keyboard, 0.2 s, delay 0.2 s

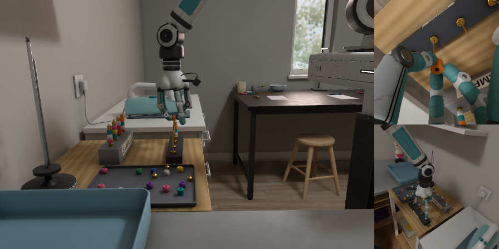R -50 197 915, 0 100 -1, -100 0 0, 12, tips 0 -14 146, 100 -33 140, 8 12 146, -8 11 146, -89 -29 145. Base. Camera 313, 0 24 97, 100 2 0

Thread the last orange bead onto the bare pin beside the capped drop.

> x12
